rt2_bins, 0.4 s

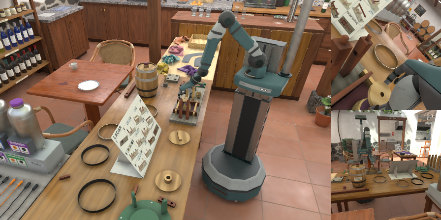R 325 -368 124, 0 0 -100, 56 -83 0, 33, tips 16 13 124, 16 78 125, 6 45 63. Base. Camera 1605 370 1049, -67 -47 -57, -58 81 0

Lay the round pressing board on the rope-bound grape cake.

0 127 127 128 128 128 128 206 128 128 128 128 128 128 128 128 128 103 127 139
